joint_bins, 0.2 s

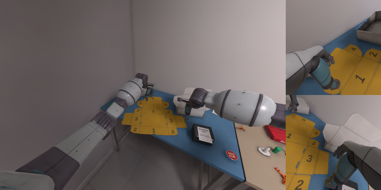R joints 98 42 -99 99 53 -69 76, 759 -159 1003, -9 0 -100, 98 -17 -9, 92, tips 22 3 154, 30 115 155, 6 115 154. L joints 68 15 -28 58 33 -74 1, 939 174 996, -8 1 -100, -97 25 8, 65, tips 22 -15 153, 30 -101 155, 6 -100 154. Torso joints 547. Base. Head 15 33. Camera 143 23 1546, 81 22 -54, 26 -97 0

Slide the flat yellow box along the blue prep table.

126 120 126 124 130 139 111 206 128 128 128 128 128 128 128 128 128 123 126 126 136 114 123 153 139 128 128 128 128 129 127 128 129 128 127 128 128 128 128 128
